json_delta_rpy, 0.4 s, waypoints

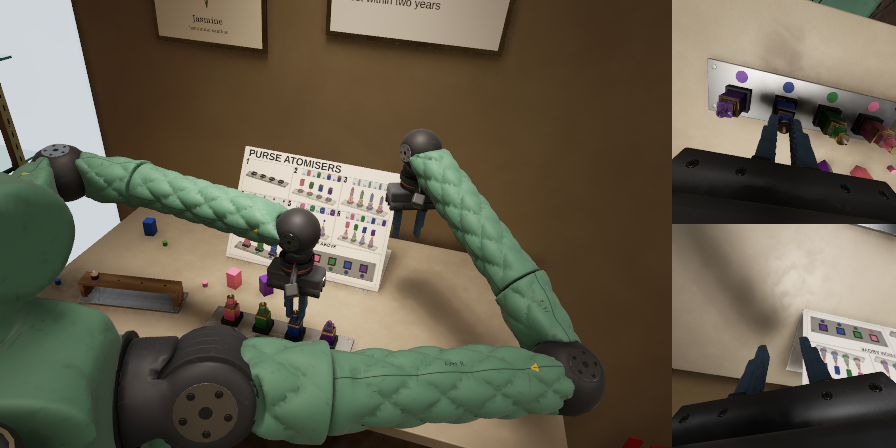R 529 -665 1032, 0 0 -100, 0 100 0, 40. L 393 -394 931, 0 0 -100, 42 91 0, 16. Base. Camera -342 -317 1638, 82 -17 -54, -16 -99 6

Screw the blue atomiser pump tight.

{"right": {"position": {"x": 0.0, "y": 0.1, "z": 0.1}}, "left": {"position": {"x": -0.2, "y": -0.6, "z": -0.4}, "rotation": {"roll": 0.1, "pitch": 0.2, "yaw": -4.9}, "grip": 0.07}}
